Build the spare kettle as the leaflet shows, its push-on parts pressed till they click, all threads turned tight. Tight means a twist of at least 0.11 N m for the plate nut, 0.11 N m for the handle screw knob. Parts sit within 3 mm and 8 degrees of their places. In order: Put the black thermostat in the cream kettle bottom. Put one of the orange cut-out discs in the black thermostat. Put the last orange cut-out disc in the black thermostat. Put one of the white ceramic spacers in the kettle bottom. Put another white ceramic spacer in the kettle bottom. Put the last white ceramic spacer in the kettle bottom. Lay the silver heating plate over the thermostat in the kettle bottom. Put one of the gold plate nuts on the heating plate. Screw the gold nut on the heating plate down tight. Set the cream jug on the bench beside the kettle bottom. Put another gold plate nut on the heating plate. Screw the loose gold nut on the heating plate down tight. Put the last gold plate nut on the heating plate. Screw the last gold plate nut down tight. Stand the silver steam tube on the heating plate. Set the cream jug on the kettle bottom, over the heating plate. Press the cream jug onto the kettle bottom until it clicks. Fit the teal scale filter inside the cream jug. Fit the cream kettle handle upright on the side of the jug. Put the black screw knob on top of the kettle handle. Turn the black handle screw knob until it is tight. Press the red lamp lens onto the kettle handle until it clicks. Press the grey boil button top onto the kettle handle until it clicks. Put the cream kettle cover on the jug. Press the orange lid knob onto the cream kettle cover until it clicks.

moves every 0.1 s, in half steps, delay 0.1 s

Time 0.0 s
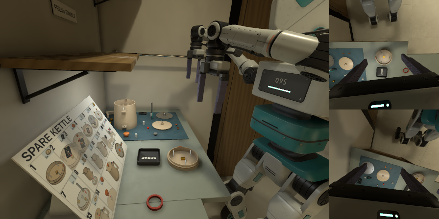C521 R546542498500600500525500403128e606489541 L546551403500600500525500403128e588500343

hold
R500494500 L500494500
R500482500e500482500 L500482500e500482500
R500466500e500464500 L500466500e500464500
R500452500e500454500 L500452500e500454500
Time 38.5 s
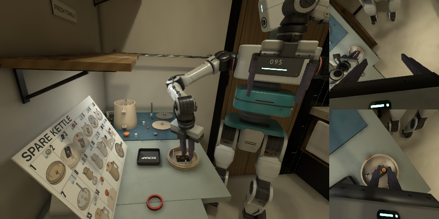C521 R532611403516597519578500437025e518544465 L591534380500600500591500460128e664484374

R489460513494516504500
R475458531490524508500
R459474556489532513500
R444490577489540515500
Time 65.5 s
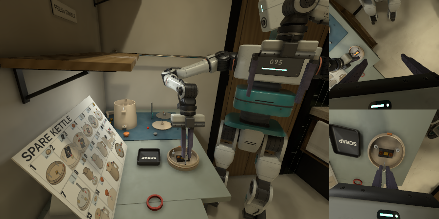C521 R528603390503597476599500511013e511536480 L591534380500600500591500460128e664484374

R500526500
R500528500
R500526500
R500522500
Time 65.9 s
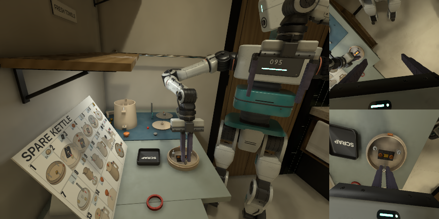C521 R528608390503597476599500512013e511538480 L591534380500600500591500460128e664484374

R500516500
R500508500
hold
hold
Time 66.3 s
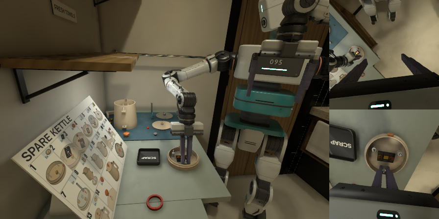C521 R528612390503597475599500512013e512539480 L591534380500600500591500460128e664484374

R500504500500500500510
R500504500500500500508
hold
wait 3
R500492500
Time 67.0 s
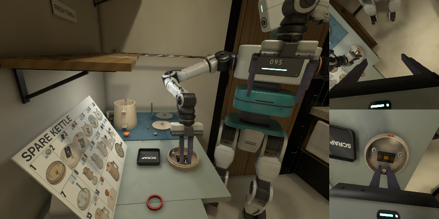C521 R528612390503597476599500512021e512540480 L591534380500600500591500460128e664484374

R500478500
R498464508500502500509
R495452522502506500500e489472517
R490458549504508500500
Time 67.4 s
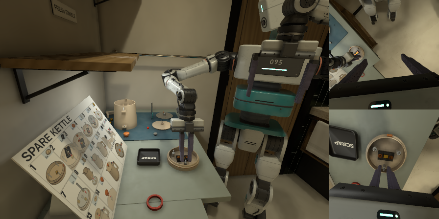C521 R528607392503597476599500510021e511538481 L591534380500600500591500460128e664484374

R486476583506510502500
R481492609506512500500
R480496621506512500500
R480496625508512500500
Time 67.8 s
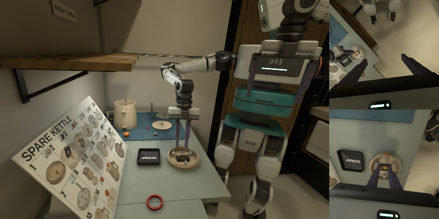C521 R524602411500598479600500502030e509530495 L591534380500600500591500460128e664484374

R480496625508514500500
R478498627508514498500
R478498627508514498500
R478496627508514498500e544404580
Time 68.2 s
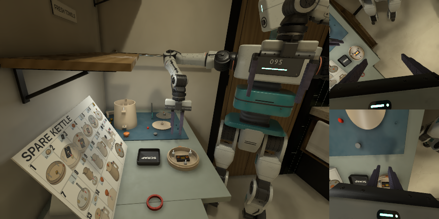C521 R520601438498599484600500492030e511512517 L591534380500600500591500460128e664484374

R480496627508512500500e551408570
R480496627508512500500e559414561
R478496627508514498500
R478496627508514498500
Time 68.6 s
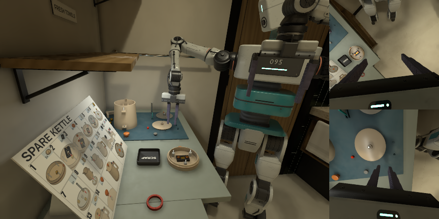C521 R516600466498599489598500482030e522491533 L591534380500600500591500460128e664483374

R478496627508514498500
R480496627508514498500
R480496627508514498500e557464529
R480496625506512500500e556478531
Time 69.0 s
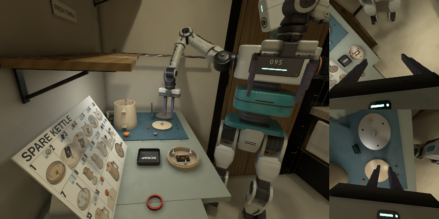C521 R511599494499600494596500471030e536477540 L591534380500600500591500460128e664484374

R480496621506512500500e547486526
R483504605508510498500e531496521
R488516579506508498500e511508511
R492524550504506498500e494512504
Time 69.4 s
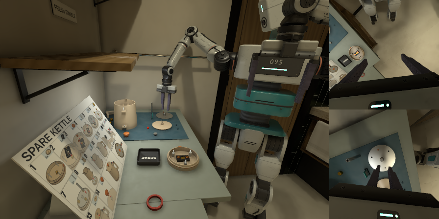C521 R507599518500600498593500463030e547474547 L591534380500600500591500460128e664484374

R495528522504504500500e482514497
R498524506e482510493
R500512500
hold
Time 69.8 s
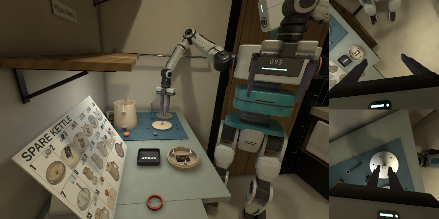C521 R506605523500600500592500461030e545477547 L591534380500600500591500460128e664484374

hold
hold
hold
R500510500
R500522500
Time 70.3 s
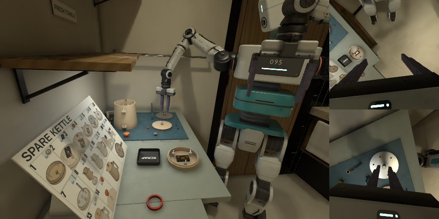C521 R506605523500600500592500461030e544477547 L591534380500600500591500460128e664484374

R500530500500502498500
R500532500
R500522500500500500500
R500510500500500500470
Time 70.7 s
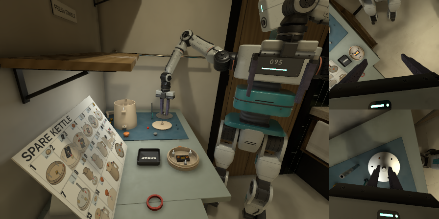C521 R507611523501600500592499460030e540480546 L591534380500600500591500460128e664484374

R500502500500500500500
hold
hold
hold
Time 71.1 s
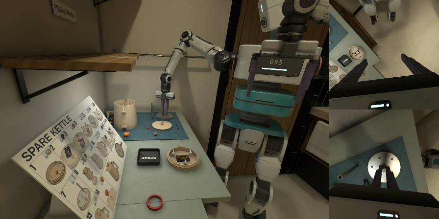C521 R507612523501600500592499460015e539481545 L591534380500600500591500460128e664484374

hold
R500498500
R500488500
R500474498
R503460486
R506450468
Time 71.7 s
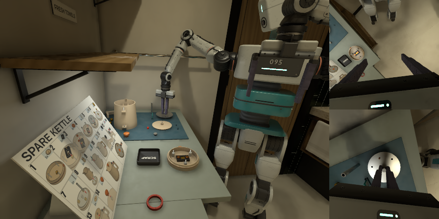C521 R507608522500600500592500460015e541479546 L591534380500600500591500460128e664484374

R511458437
R516472409
R517480393
R518480387e463514478
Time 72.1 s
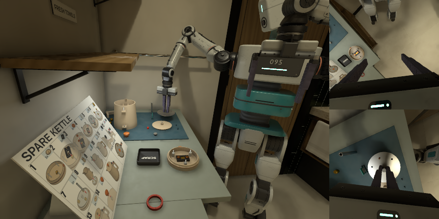C521 R509600507500600501592500460015e541474543 L591534380500600500591500460128e664484374

R520482383e457526480
R520484383e451536474
R520488383e444548469
R520490383e440562463
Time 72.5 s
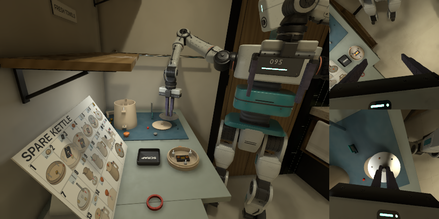C521 R513596482500600501592500460015e532479537 L591534380500600500591500460128e664483374

R518490383e438576457
R518492383
R520494381
R520496383
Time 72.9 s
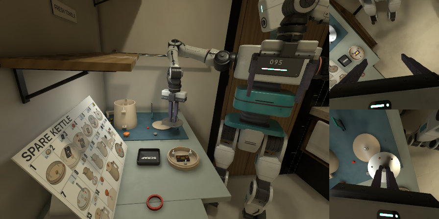C521 R518595456501600501592500460015e518496527 L591534380500600500591500460128e664484374

R520498383
R520502383
R520504381498500502500e488598384
R520506383e502582380
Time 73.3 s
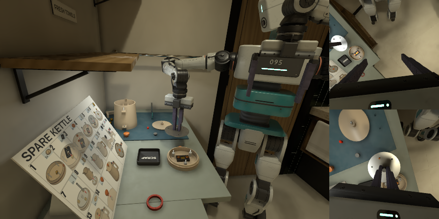C521 R522595431501600501592499460015e509523508 L591534380500600500591500460128e664484374

R520506387e510562385
R521510395
R514520417
R509530443
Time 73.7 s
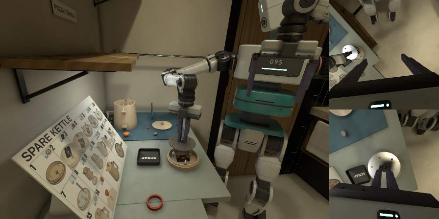C521 R526597407500600500592500460015e511537482 L591534380500600500591500460128e664483374

R505532474
R502526492
R502516500500500500500
hold
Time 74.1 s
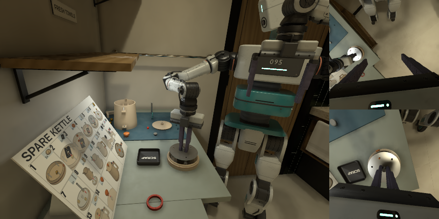C521 R527603402500600500592500460015e513541475 L591534380500600500591500460128e664483374

hold
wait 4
R500502500
R500506500500502498500
R500510500
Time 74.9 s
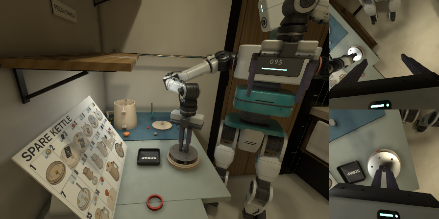C521 R527603402500600500592500460015e514541475 L591534380500600500591500460128e664484374

R500512500
R500514500
R500516500
R500514500
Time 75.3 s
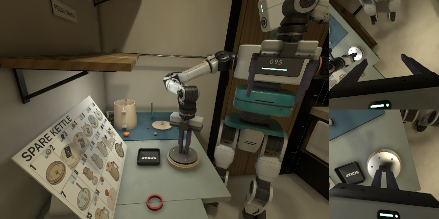C521 R527606402501600500591499459015e514542476 L591534380500600500591500460128e664484374

R500510500
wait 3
R500500500
hold
hold
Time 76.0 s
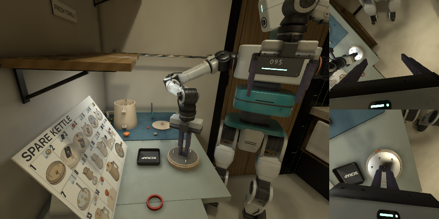C521 R527608402501600500591500459015e514543476 L591534380500600500591500460128e664484374

hold
R500500500500500500510
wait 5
R500496500
R500486500
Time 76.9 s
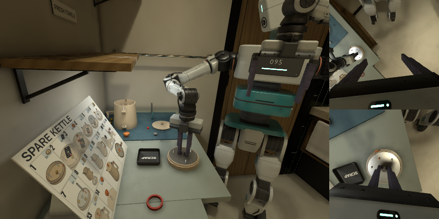C521 R527608402501600500591500459025e514543476 L591534380500600500591500460128e664484374

R498472504500494500506
R497456516504478500500
R490450537508462500500
R481460567510450498500
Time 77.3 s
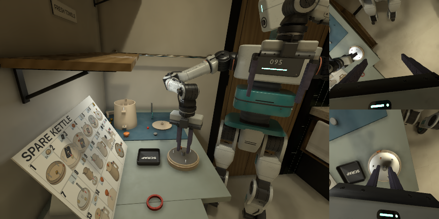C521 R527602403501600501594500466031e513541476 L591534380500600500591500460128e664484374

R473472593512438497500
R467478612512430499500
R466482618514426501500
R466488622514426503500
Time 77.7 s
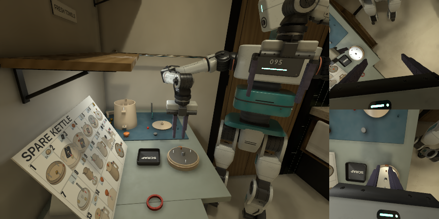C521 R521595422499600509599500510031e509532490 L591534380500600500591500460128e664484374

R468494622514426505500
R470498622512426505500
R472502622512428507500
R476506621510430509500
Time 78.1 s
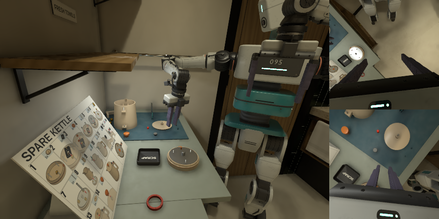C521 R514593448488598515579501562031e510517512 L591534380500600500591500460128e664484374

R476510619508430510500e556380589
R476514617506432510500
R472514616505432512500
R461512610503430512500
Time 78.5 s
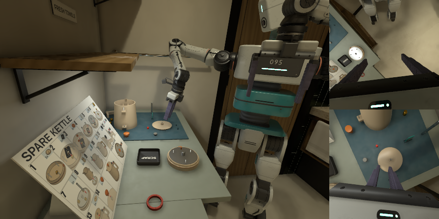C521 R509596475473596510537500593031e521491531 L591534380500600500591500460128e664484374

R449512603500434510500
R434510593500446510500
R420508584500458508500
R405506569500468504500
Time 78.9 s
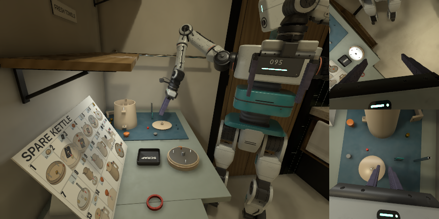C521 R498598497463593496490500599031e537472537 L591534380500600500591500460128e664484374

R392504553498474504500
R386500538498476504500
R383498532498478504500
R387498526498478504500
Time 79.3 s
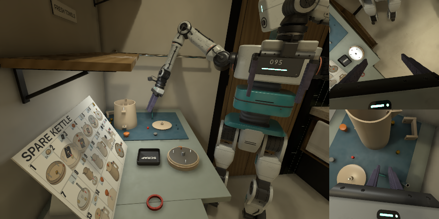C521 R475599510462592487468500595031e532470529 L591534380500600500591500460128e664484374

R399504521498480504500e452540466
R423516516498484504500e461548484
R448528511498488504500
R474530503
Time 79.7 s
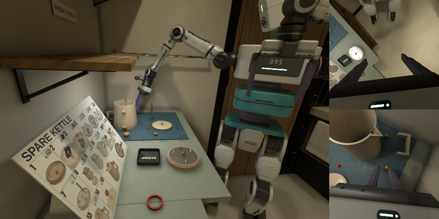C521 R454601516463591480454500589031e521478521 L591534380500600500591500460128e664483374

R492524498500498502500
R498512500500498502500
hold
hold
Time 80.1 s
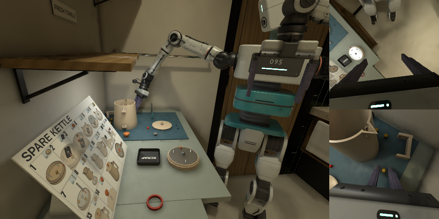C521 R450606516463590479450500587031e519484523 L591534380500600500591500460128e664483374

hold
hold
R502508500
R502518500
R500528500
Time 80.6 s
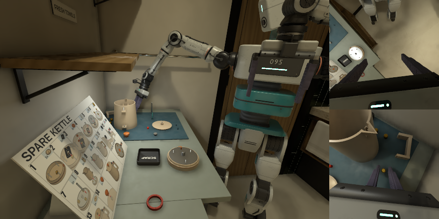C521 R451606516462590478450500587031e519484523 L591534380500600500591500460128e664483374

R500530500
R500520500
R500508500500500502469
hold
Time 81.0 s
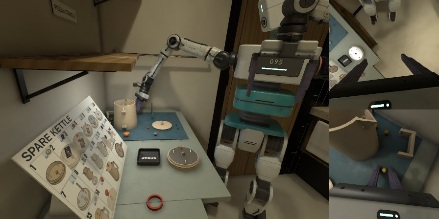C521 R451612516462590478450500587031e518489524 L591534380500600500591500460128e664483374

hold
hold
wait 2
R500498500
R500486500
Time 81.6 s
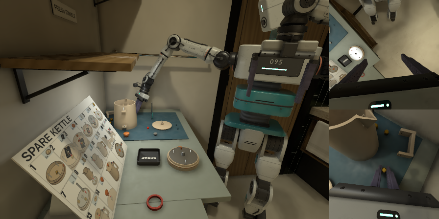C521 R451612516462590478450500587018e518489525 L591534380500600500591500460128e664483374

R504472498
R515458489500498500500
R535452476500496498500
R560460457500492498500
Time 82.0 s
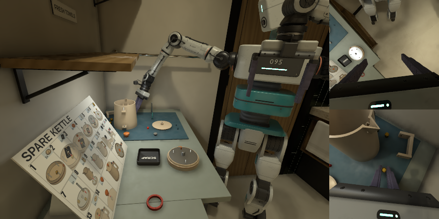C521 R452607515462590478450500587018e520484524 L591534380500600500591500460128e664483374

R583474440500490500500
R597480429500490500500
R598480425500490498500
R596482417498490498500
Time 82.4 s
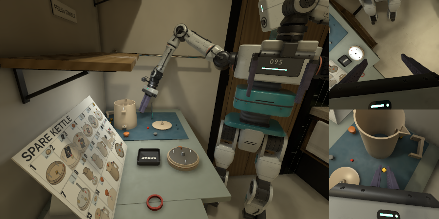C521 R468599503463590477445499583018e529473529 L591534380500600500591500460128e664483374

R590486410498490498500
R583488404500490498500e508500510
R577488400500490498500e496510502
R573490394498490498500e482520495
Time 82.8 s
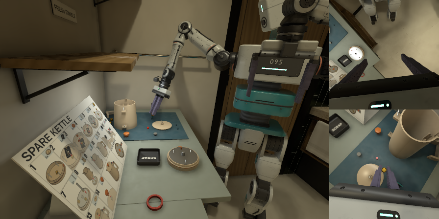C521 R488596484465590474439499579018e533470532 L591534380500600500591500460128e664483374

R567492391498490500500
R561496387498488500500
R554498385500490500500
R546498384500490500500
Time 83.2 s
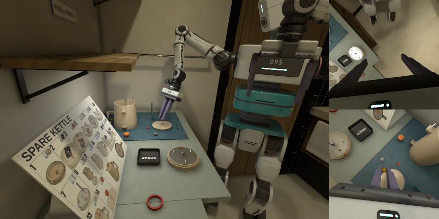C521 R503594460467590471433499574018e527477529 L591534380500600500591500460128e664483374

R540500380498490500500
R530502376498490500500
R522504375498490500500
R516504377498490500500e477668429
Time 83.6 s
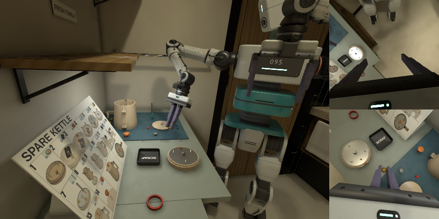C521 R512594434470590469428499569018e513501520 L591534380500600500591500460128e664483374

R514508383498492500500
R513516405498492500500
R509528433500494502500
R504532464498496502500
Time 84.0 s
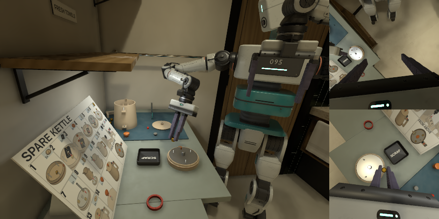C521 R515596410473590467423500564018e511533504 L591534380500600500591500460128e664483374

R501530488498498500500
R500518500
hold
hold
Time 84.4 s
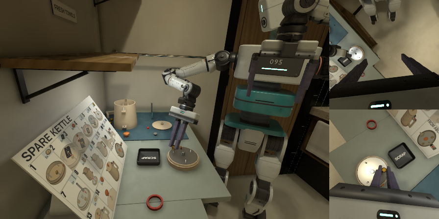C521 R516602405473590466422500563018e512538500 L591534380500600500591500460128e664483374

hold
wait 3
R500504500
R500508500500498500500
R502514500
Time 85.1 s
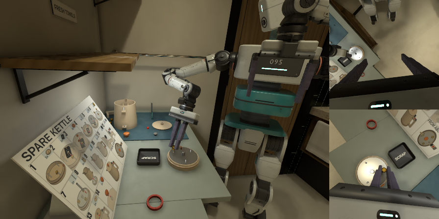C521 R516603405473590466422500563018e512538500 L591534380500600500591500460128e664483374

R500516502
R500516502
R500514500
hold
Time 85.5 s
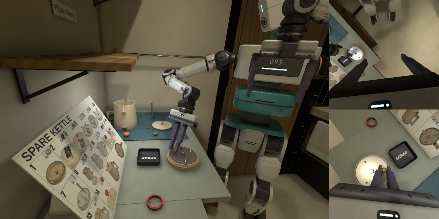C521 R516606405473590465422500562018e512539500 L591534380500600500591500460128e664483374

hold
hold
R500500500
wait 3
R500500500500500500510
R500500500500500500509
hold
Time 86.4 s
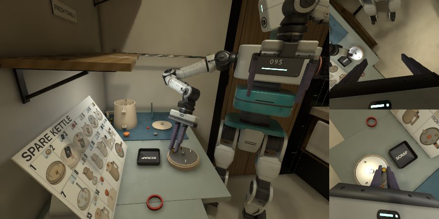C521 R516606405473590466422500562018e512539500 L591534380500600500591500460128e664483374

hold
R500500500506500496500
R500500502517500487500
R502498502527500481500
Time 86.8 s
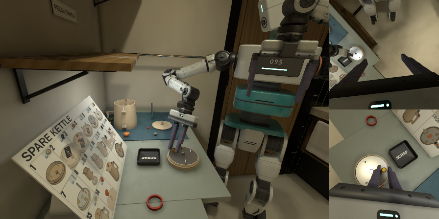C521 R516606406475592469422500562027e512539500 L591534380500600500591500460128e664483374

R502500502531500476500
R502502504533500474500
R502506504531500474500
R504506502525500479500
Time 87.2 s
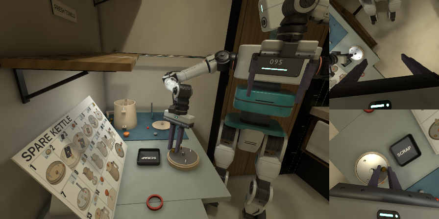C521 R516606406493599491422500562027e513542488 L591534380500600500591500460128e664483374

R502504502513500489500
R500500502504500498473
hold
hold
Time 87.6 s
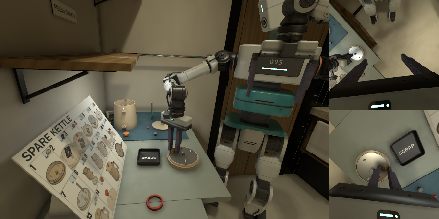C521 R517607406501600500421500562027e514544481 L591534380500600500591500460128e664483374

hold
hold
hold
R500502500500518500500
R500502500500562500500
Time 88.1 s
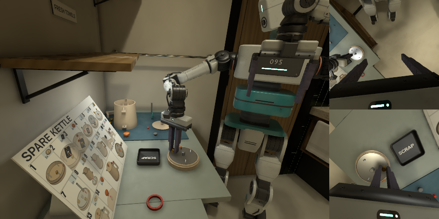C521 R517607406500600500421500562018e514544482 L591534380500600500591500460128e664483374

R500502500500596500500
R500502500500610500500
R500502500502612500500
R500502500502612500500
